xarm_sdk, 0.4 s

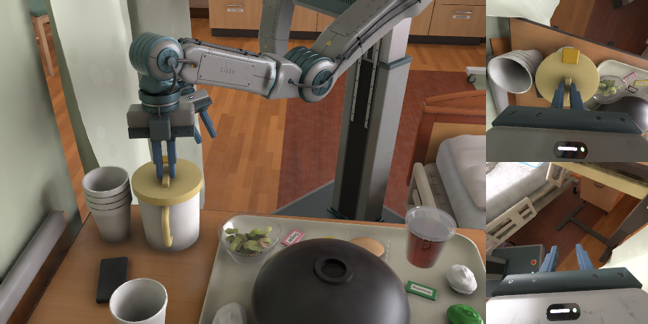R 517 -61 825, 0 74 -68, 100 0 0, 35. L 795 232 994, 8 11 -99, -82 57 -1, 11. Camera 1139 899 1506, -51 -65 -56, -79 62 -1
right.set_servo_cartesian([516.5, -60.6, 825.2, -179.9, -47.4, 89.9])
right.set_gripper_position(273)
left.set_servo_cartesian([794.9, 231.9, 994.0, -179.6, 7.9, -124.4])
left.set_gripper_position(83)

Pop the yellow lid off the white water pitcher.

right.set_servo_cartesian([516.5, -60.5, 825.2, -179.9, -47.3, 89.9])
left.set_servo_cartesian([793.0, 230.6, 993.4, -179.9, 8.1, -113.7])
left.set_gripper_position(0)
